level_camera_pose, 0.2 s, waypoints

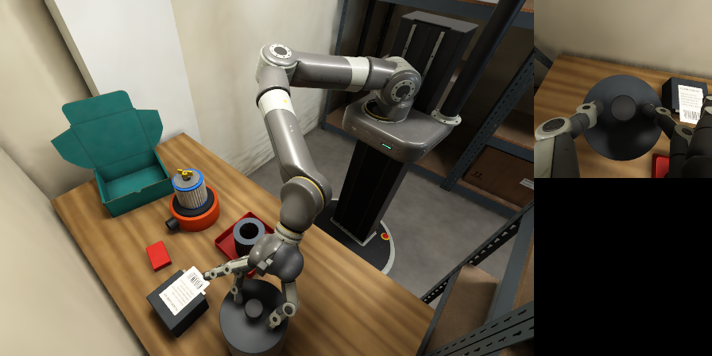R -22 622 203, -37 76 -53, -82 0 58, 65, tips 0 -45 176, 30 125 157, 0 43 178, -30 125 157. Base. Camera 811, 0 72 70, 100 -1 0
R494656301463576447418500558065t500500500i500500500m500500500r500500500 B500500500

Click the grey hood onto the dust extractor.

Ri500500499
